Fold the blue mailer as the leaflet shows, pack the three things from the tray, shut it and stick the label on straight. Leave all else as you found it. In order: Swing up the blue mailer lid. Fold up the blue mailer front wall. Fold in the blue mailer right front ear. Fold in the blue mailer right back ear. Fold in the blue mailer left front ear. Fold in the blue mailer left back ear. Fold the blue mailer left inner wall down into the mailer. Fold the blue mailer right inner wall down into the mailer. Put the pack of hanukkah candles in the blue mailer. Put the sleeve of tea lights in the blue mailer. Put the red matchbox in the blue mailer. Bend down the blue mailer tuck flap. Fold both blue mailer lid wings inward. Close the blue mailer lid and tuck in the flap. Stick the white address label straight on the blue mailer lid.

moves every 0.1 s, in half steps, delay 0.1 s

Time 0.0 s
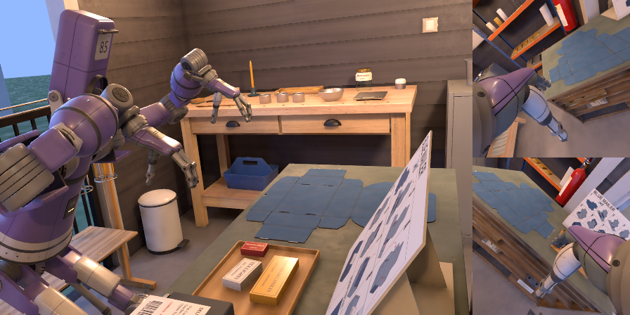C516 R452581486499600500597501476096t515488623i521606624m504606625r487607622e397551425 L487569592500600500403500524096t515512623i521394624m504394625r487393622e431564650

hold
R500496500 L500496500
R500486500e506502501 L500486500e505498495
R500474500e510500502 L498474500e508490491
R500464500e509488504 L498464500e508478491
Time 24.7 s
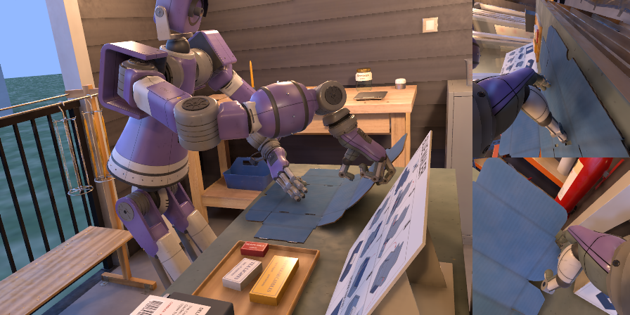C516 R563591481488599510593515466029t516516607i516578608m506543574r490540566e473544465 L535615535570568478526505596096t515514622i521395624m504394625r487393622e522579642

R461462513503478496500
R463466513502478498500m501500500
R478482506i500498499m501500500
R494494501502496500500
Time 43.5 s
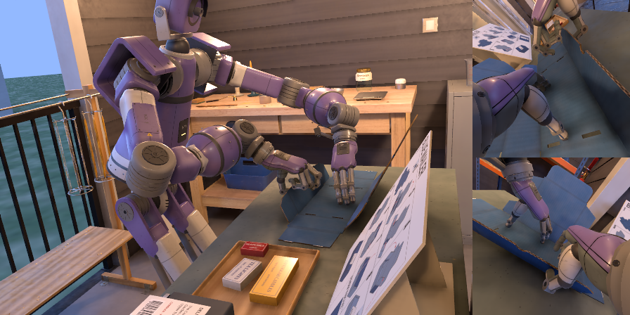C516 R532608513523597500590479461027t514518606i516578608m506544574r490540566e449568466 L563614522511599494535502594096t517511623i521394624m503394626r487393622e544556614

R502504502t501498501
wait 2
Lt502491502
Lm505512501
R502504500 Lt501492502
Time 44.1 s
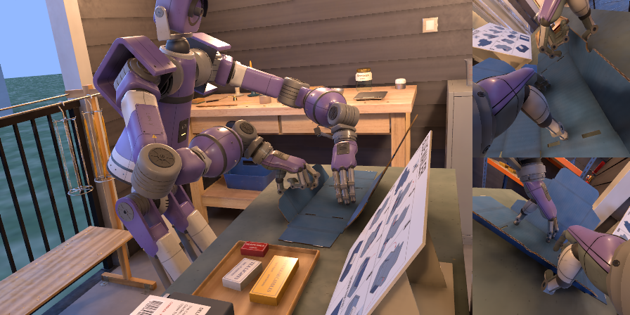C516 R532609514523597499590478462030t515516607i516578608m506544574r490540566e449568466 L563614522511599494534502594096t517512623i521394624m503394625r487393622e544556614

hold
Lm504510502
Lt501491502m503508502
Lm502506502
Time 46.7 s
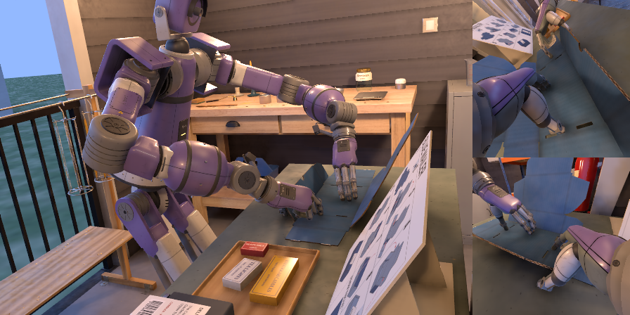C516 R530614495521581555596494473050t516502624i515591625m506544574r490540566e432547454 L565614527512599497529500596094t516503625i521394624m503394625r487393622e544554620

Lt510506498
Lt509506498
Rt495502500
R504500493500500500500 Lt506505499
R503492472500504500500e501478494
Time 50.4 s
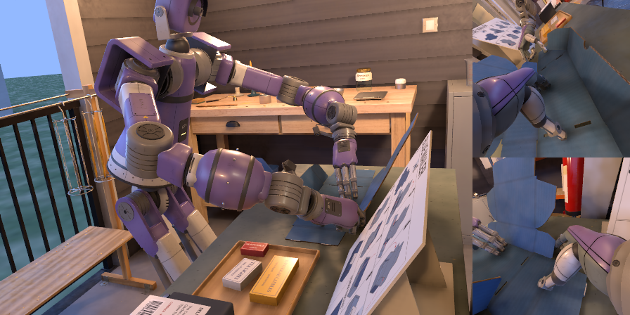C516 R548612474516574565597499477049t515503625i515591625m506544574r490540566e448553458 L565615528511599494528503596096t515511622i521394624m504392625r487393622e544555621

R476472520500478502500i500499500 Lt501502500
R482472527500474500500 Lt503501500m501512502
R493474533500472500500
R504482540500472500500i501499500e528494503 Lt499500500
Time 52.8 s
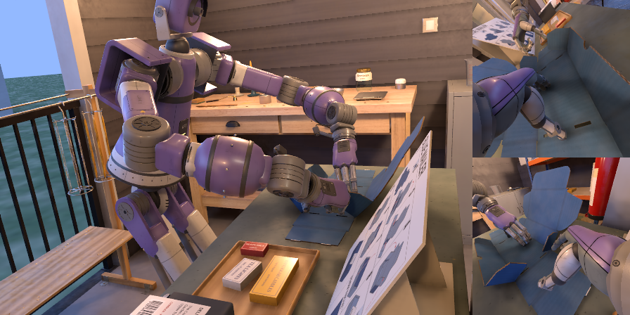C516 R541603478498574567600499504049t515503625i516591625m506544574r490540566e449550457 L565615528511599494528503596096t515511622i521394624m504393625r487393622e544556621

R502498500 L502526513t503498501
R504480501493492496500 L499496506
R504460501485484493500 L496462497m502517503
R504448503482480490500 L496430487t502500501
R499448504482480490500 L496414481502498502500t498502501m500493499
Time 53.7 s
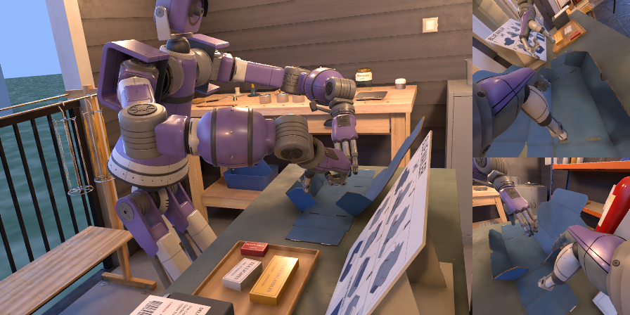C516 R542588479493588547596492529049t515503625i516591625m506544574r490540566e450542455 L563594527502600494513506599096t517512623i521394624m504395626r487393622e547547624

R508480520482480490500 L489486543492468521500
R509486524482480490500 L489496547492470521500t499500500
R513494529482480490500e520484502 L489502543492470521500
R516498534482478490500e524488505 L490506539492468521500
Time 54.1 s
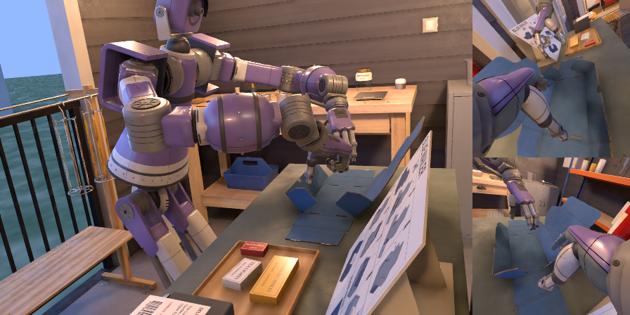C516 R544584483494594534589490544049t515503625i516591625m506544574r490540566e453539455 L560592535489599487489512599096t515512623i521394624m504394626r487393622e544547637

R515504536481480492500 L493506537492468521500
R515508538481480492500 L493506537492468521500
R515508538482480490500 L493504535492470521500
R515510538482480490500 L491504535492470521500
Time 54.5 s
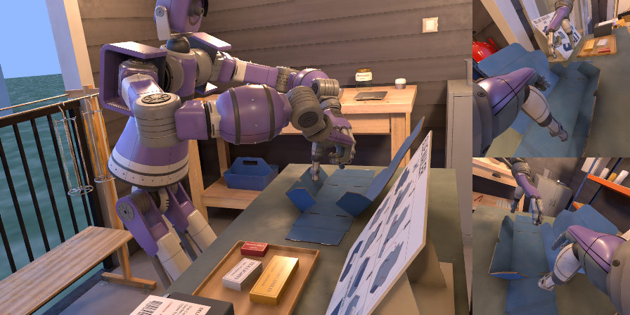C516 R548585491496598520581492558049t515503625i516591625m506544574r490540566e458538457 L558593543479595477465515592096t515512623i521394624m504394626r487393622e540548648

R517512538482480490500 L491506537492468519500
R517514540484480491500 L490506539492470519500
R519522547482478490500 L489508545492468521500
R521532549482480490500 L488512549492468521500
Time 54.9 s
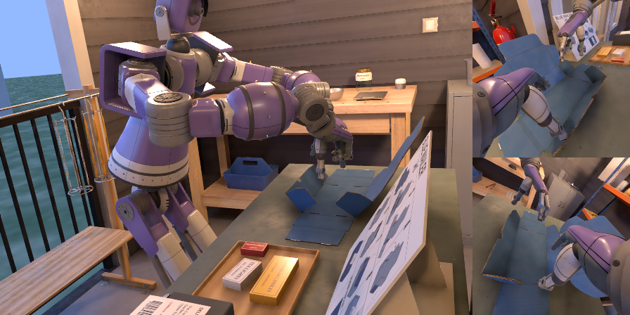C516 R551589499501600507571495570049t515503625i516591625m506544574r490540566e464539459 L556594551473590466442513581096t515512623i521394624m504394626r487393622e534548658

R516544542482480490500e531510516 L489520547492470521500
R510554531484482491500e524512515 L490526541492470519500
R507560518487484493500 L492536529492470519500
R502558509491490496500 L495538517492472519500
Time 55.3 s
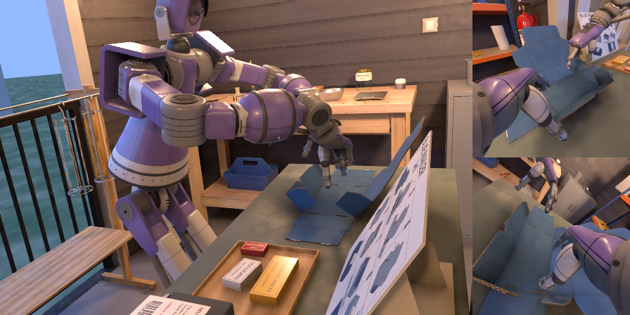C516 R554599505507600495561499579049t515503625i516591625m506544574r490540566e469542463 L554598559470583454424509565096t515512623i521394624m504394626r487393622e527548667

R500538502 L498528508496484511500
L499510504499494504500
L500500500
hold
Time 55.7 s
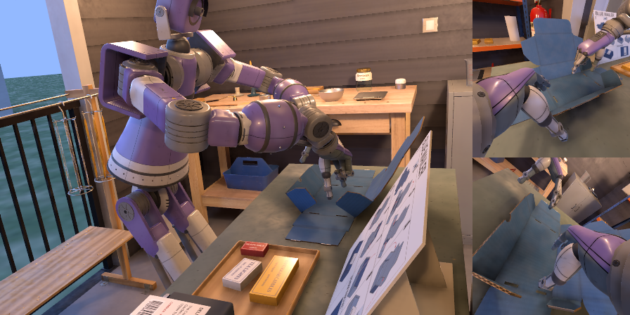C516 R554604505508599493560501580049t515503625i516591625m506544574r490540566e470544463 L553602560469581450419506559096t515512623i521394624m504394626r487393622e525549668

hold
hold
hold
R498498500 L500500498
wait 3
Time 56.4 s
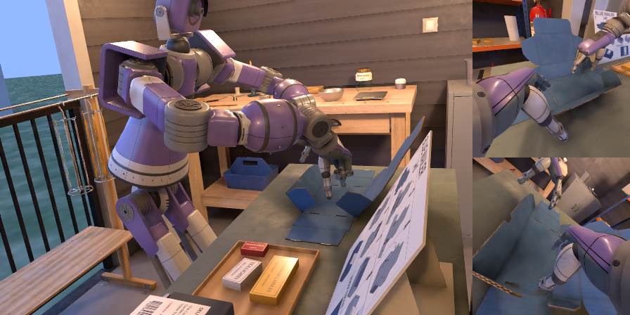C516 R554603505508599493560501580049t515503625i516591625m506544574r490540566e470544463 L554602559469581450420506559096t515512623i521394624m504394626r487393622e526550668

hold
Li499500500m500510500r500505501
Li497500500m500537491r500528499
Li495501500m502555468r501560477
Lm503547453r502558452
Lm503523461r505532448
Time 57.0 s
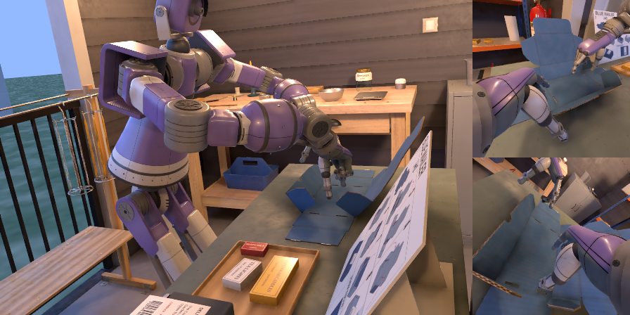C516 R554603505508599493560501580049t515503625i516591625m506544574r490540566e470544463 L554602559469581450420506559075t515512623i516395624m505451595r488453598e526550668

Lm501506480r502506472
Lr500501492
Lm500500498r500500496
hold
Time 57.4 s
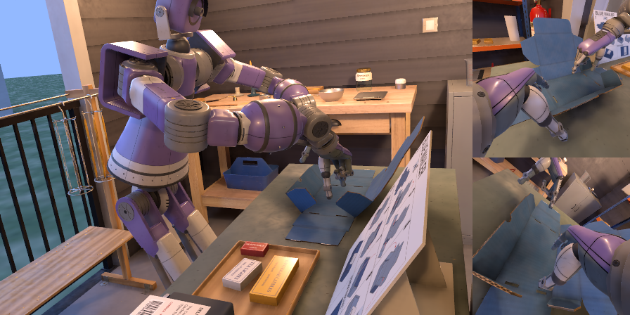C516 R554604505508599493560501580049t515503625i516591625m506544574r490540566e470544463 L554602559469581450420506559071t515512623i516395624m506457575r490461569e526550668

hold
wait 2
R500502500 L502502500t500498501i500502501
R500514500 L506508499t500489501i500510501
R500526502 L509516496t500485501
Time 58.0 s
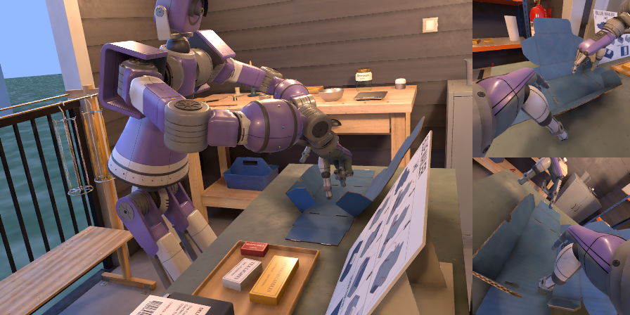C516 R554604505508599493560501580049t515503625i516591625m506544574r490540566e470545463 L554602559469581450420506559067t515509624i516399625m506457574r490460566e526550668

R500532502 L511520494
R500532502 L511520494t500495501i499503501e508504489
R500530502 L511520496t500498500i500512501m500500499r500500499
R498530502 L513520496t500509498i500504500m499500500r500500501
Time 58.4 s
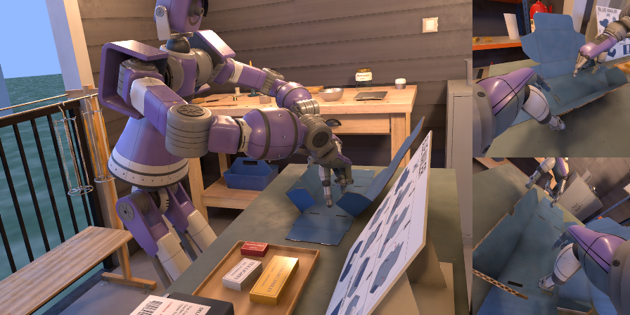C516 R554611506508599493560501580049t515503625i516591625m506544574r490540566e470548465 L556606558469581450420506559050t515497626i515409626m506456574r490460566e527551665

R500524502 L513520496t500502499m500500501r500500501
R500518502 L513520494500498500500m500500501
R500518500500498500500i499500500 L511518494
R498524500i499501500 L511520494t500499500i500503500m500500499
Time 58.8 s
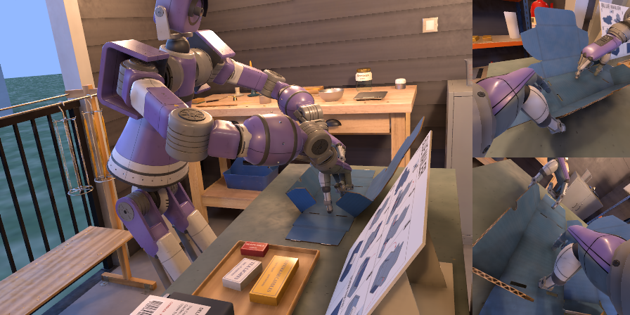C516 R554614506509599494559499580049t515503624i515589625m506544574r490540566e470550465 L559610557469581450419506559052t515499625i515409625m506457575r490460566e528553663

R498524498 Lt500484500i500517500m500500497r500499498
Ri500503500 Lt501473499i502528496r500500497
L504500499t501479499i502520497m500500497r500500497
Rt500502500 Lt499512499i499483501m500500502r500500501
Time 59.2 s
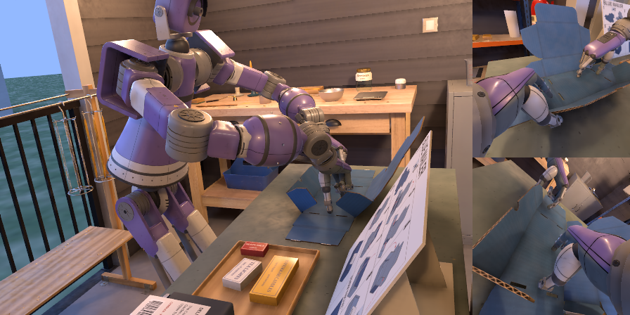C516 R554614507509599494559499581049t515502624i515589625m506544574r490540566e470550465 L559612557469581450419506559018t516478624i517434623m506456572r490460564e528554662

Ri500504500 Lt499523500
L507500497t499524499
R498524498i500504500 L524496493t500507499r500500501
Ri500505500 L538492485t500498500
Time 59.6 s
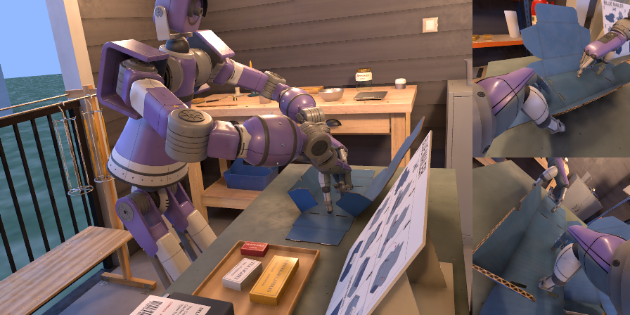C516 R554614506509599495559499581049t515502624i515589625m506544574r490540566e470550465 L561612556469581450419506559054t515502624i515410626m506456574r490460566e529554661

L543484480
L535480476t500496501
Rt500502501 L528476471t500496501
Ri500506500 L521478465
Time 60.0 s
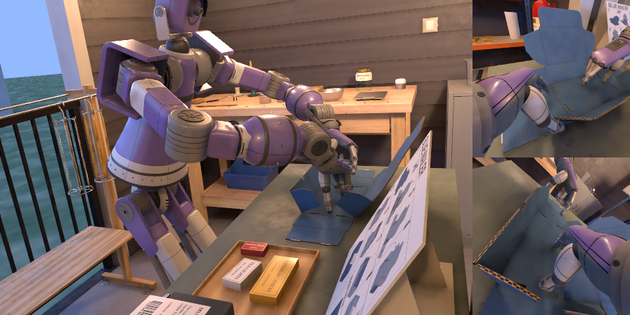C516 R554614506509599495559499581049t515502624i515589626m506544574r490540566e470550465 L568608552469581450419506559050t514498625i515409626m506456574r490460566e533554656

L514480460t501497500
Rt500503500i501507499 L507484456
Rt500501500i500503500 L499490455e516504469
Rt500507500i500495500m500500499r500500499 L492496456
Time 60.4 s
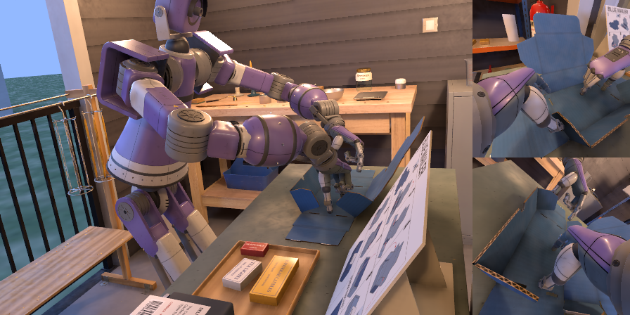C516 R554613506509599494559499581049t515503625i515589626m506544574r490540566e470550465 L569604544469581450419506559049t514497624i515409626m506456574r490460566e536555650

Rt501515500i501487500m500500497r500500497 L482500456
Rt501512500i501491500 L475506460t502499500
Rt501509500i501494500m500500497r500500497 L469512469
Rt500505500i500497500m500500497r500500497 L468516475t502500500
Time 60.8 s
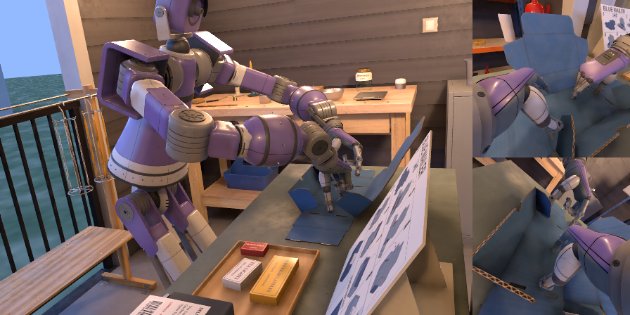C516 R554613507509599495559499581045t515505624i515587625m506544571r490540563e470550465 L564605536469581450419506559048t515495624i515409626m506456574r490460566e537558645

Rt500503500i500499500m500500497 L476514485t502500500
Rt500501500r500501498 L491510496t502501500
Ri500500501r500501500 L518494512
Rt500499501i500501501m500500501r500500501 L541486529t501502500
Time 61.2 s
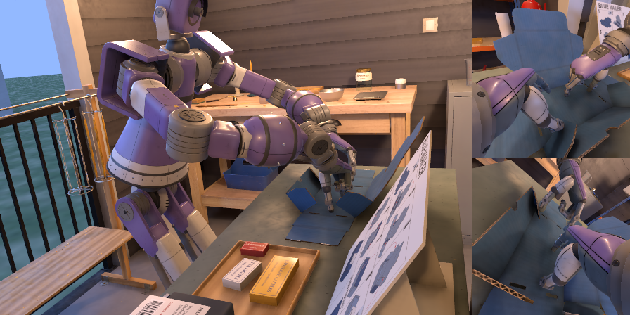C516 R554614507509599494559499581044t514506624i515588625m506544568r490541560e470550465 L562606535469581450419506559047t517495624i515409626m506456574r490460566e536560645

Ri500501500m500500502r500500502 L546488548
Rm500500503r500500502 L541498563500502502500t499502500
Rr500500502 L537502569499504504500
Rt500498500i500502500m500500502 L546506568499506506500t498500500
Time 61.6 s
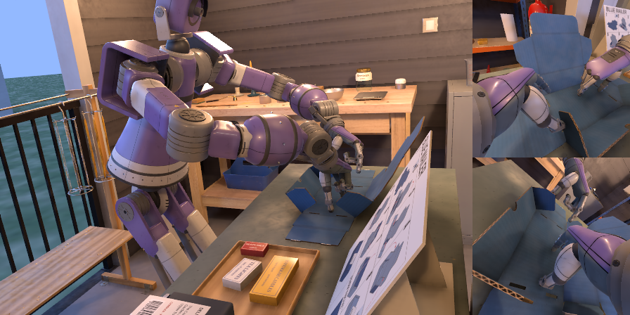C516 R554613507509599494559500581044t514506625i515587625m506544571r490541563e470550465 L570604547468580450420505560049t516497624i515409626m506456574r490460566e535553653

Rr500499501 L561508561498510512500t499500500e492504509
L576508548495514513500
Rm500500501r500500501 L577522525493510513500
L567536499494502509500
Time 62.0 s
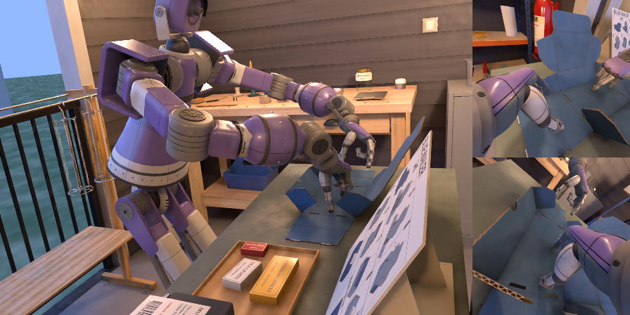C516 R554613507509599494559500581044t514506625i515588625m506544572r490540564e470550466 L583607558458576450424500565049t515497624i515409626m506456574r490460566e535556650

L544544472497496504500
L523540458500492500500
L495518462502496498500
L478494477500504498500
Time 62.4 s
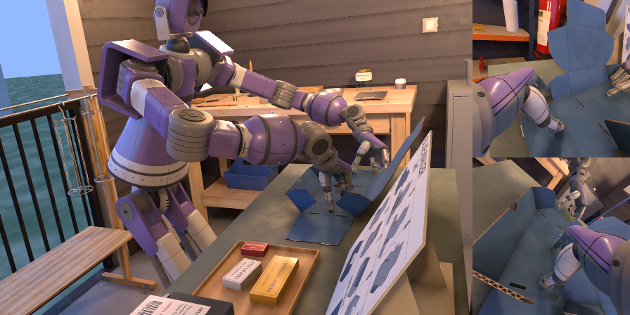C516 R554613507509599494559500581044t515506625i515588625m506544573r490541564e470550465 L588613551457574448423500563049t515497624i515409626m506456574r490460566e537561640

L474480499500512500500
L474476509500518500500
L473470505500522500500
L471470494500524500500
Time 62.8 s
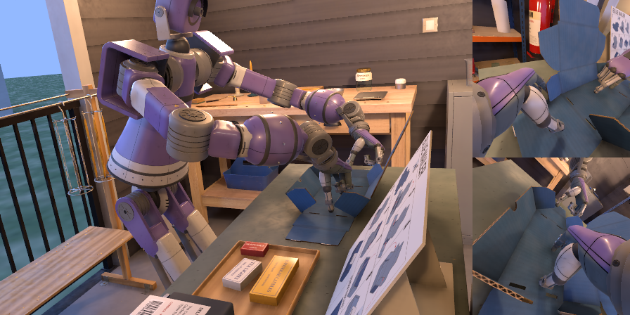C516 R554613507509599494559500581044t515506625i515587625m506544573r490541564e470550466 L582608552452574453430500571050t515497624i514409626m506456574r490460566e537559643

L471474482500528500500
L473482472500528500500i501501500
L479490463500528502500
L484496456500526502500
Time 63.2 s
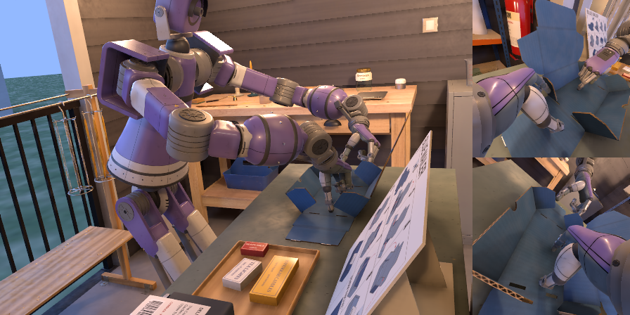C516 R554613507509599494559500581044t515506625i515588625m506544573r490541564e470550465 L576604548444574463445500584049t515497624i514410625m506456574r490460566e539559638

L493506452500526500500i502500500
L501514451502524500500
L509520455502520500500
L511520464500514500500i500498500
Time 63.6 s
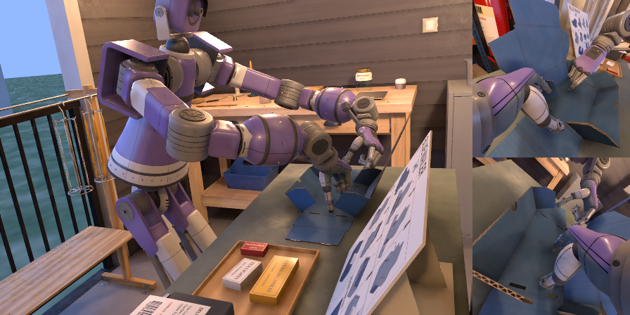C516 R554613507509599494559499581044t515506625i515588625m506544573r490541564e470550466 L575606539438574473460500592049t515497624i516411626m506456574r490460566e542559621

L504506489500504498500
L497492518500492498500e501496545
L499484547500480500500i499498499e494494593
L506484564500472502500
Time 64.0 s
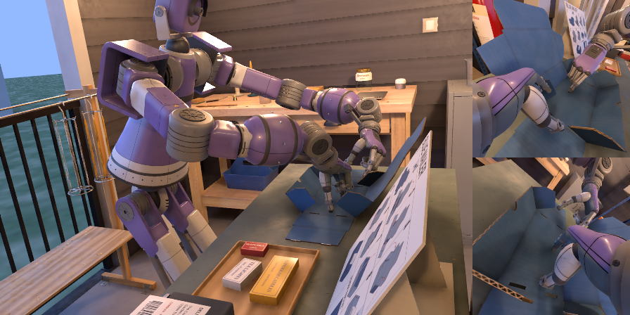C516 R554613507509599494559500581044t515506625i515588625m506544573r490541564e470550466 L575605541440575471457500590049t515497624i516409625m506456574r490460566e542558626

L521492569500474502500
L532496563500480500500i500500501
L525500540500488500500i500501501
hold
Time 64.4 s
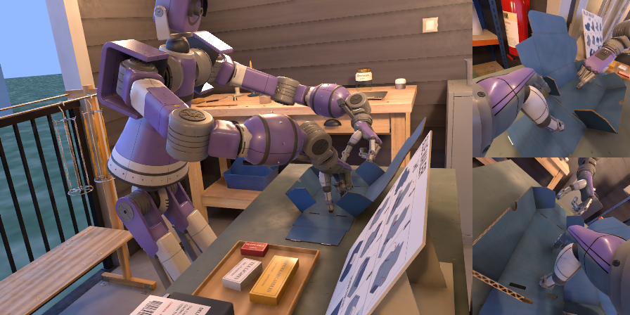C516 R554613507509599494559500581044t514506625i515588625m506544573r490541564e470550466 L580603553445575462443500582050t515497624i515409626m506456574r490460566e539557640

hold
hold
hold
hold
L505502497
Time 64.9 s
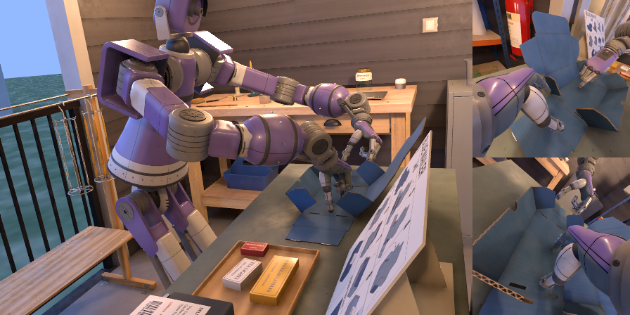C516 R554613507509599494559499581044t514506625i515588625m506544573r490541564e470550466 L579603553445574462443500582050t515497624i515409626m506456574r490460566e539557640

hold
hold
L504500501i500499500
L508488510502510492500t500496496i500505493
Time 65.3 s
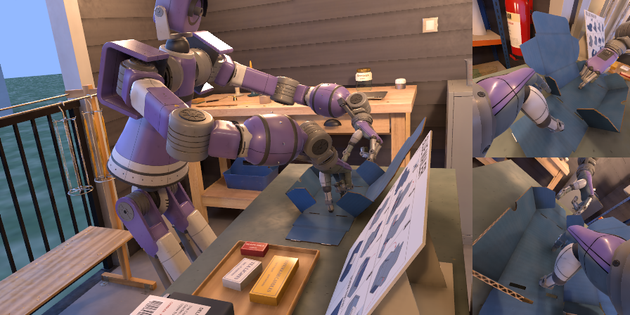C516 R554613507509599494559500581044t514506625i515588625m506544573r490541564e470550466 L580603553445574462444500583050t515497624i515409626m506456574r490460566e539557640

L512476521502520482500t501491489i500510485
L513474525501526474500t501488483i501511483
L509480524501528474500t501491494i500502500
L508486520501528474500t499488496i501511497m500500498r500500498
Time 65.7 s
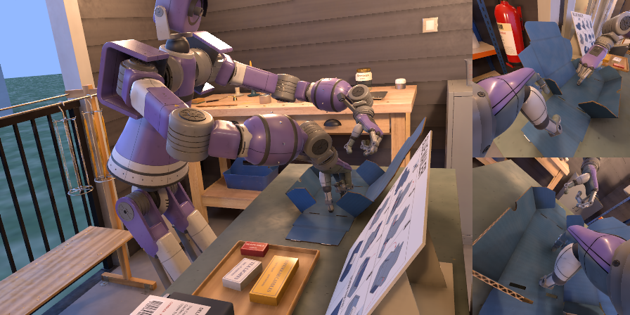C516 R554613507509599494559500581044t514506625i515588625m506544573r490541564e470550466 L582598559452583471459508591031t517484611i516421612m506456574r490460566e540554641

L507494518503528474500t499500497i500501497m501500500r500501500
L505502517503528474500t499495498i501508495m500500499r500500499
L501504516501528474500t501487496i502512494m500500497r500500497
L499510514501526474500t501503497i500497498m500500501r500500501
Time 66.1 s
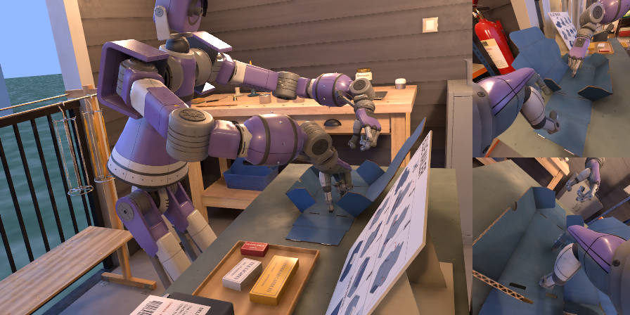C516 R554613507509599494559500581044t514506625i515588625m506544573r490541564e470550466 L583598563464591481480512597018t515476609i517431608m506456572r490460564e541553641

L500516512501526474500m500500502r500500502e501494506
L500522510501528474500
L500524510501528474500
L500530510503528474500
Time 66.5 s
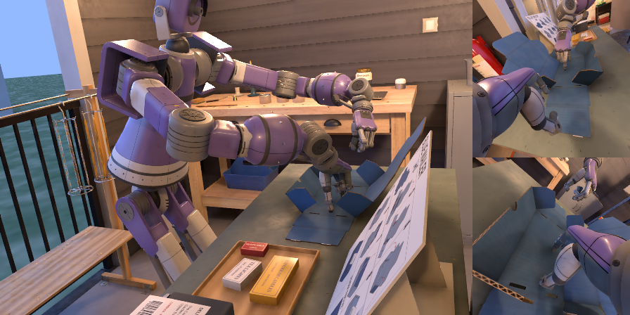C516 R554613507509599494559499581044t514506625i515588625m506544573r490541564e470550466 L583602566480597487502514599029t517483607i516423607m506456574r490460566e540553642

L502532511503526474500t499501500
L502540509501526476500
L502542509500524478500
L503528505501514486500
